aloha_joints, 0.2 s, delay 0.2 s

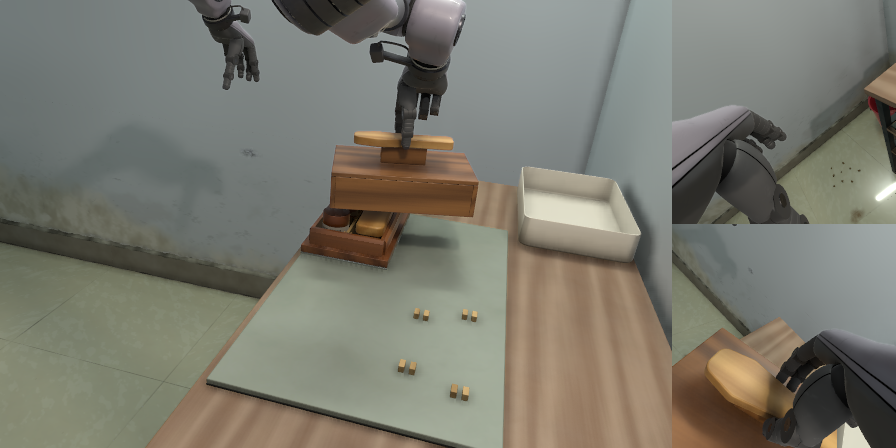R joints -11 38 97 48 -49 -18, 422 -443 210, 0 0 -100, 95 31 0, 39, tips 15 19 125, 23 74 126, 5 73 125, -12 43 56, -28 40 50. L joints 29 -17 56 158 50 -168, 622 -11 218, 0 0 -100, -100 0 0, 96, tips 15 12 123, 26 -105 124, 5 -106 125, -16 -106 122, -40 -102 103. Torso joints 739. Base. Camera -520 -649 479, 86 29 -42, 35 -93 7
[0.512, -0.297, 0.977, 2.754, 0.875, -2.927, 1.00, 0.015, 0.012, 0.123, 0.026, -0.105, 0.124, 0.005, -0.106, 0.125, -0.016, -0.106, 0.122, -0.040, -0.102, 0.103, -0.193, 0.661, 1.701, 0.834, -0.856, -0.310, 0.41, 0.015, 0.019, 0.125, 0.023, 0.074, 0.126, 0.005, 0.073, 0.125, -0.012, 0.043, 0.056, -0.028, 0.040, 0.050, 0.739, 0.000, 0.000, 0.000]

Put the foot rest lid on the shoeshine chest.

[0.514, -0.297, 0.973, 2.754, 0.874, -2.925, 1.00, 0.015, 0.012, 0.123, 0.026, -0.105, 0.124, 0.005, -0.106, 0.125, -0.016, -0.106, 0.122, -0.040, -0.102, 0.103, -0.125, 0.686, 1.665, 1.084, -0.992, -0.696, 0.25, 0.018, 0.054, 0.113, 0.022, 0.055, 0.121, 0.005, 0.056, 0.119, -0.012, 0.042, 0.056, -0.027, 0.040, 0.051, 0.739, 0.000, 0.000, 0.000]
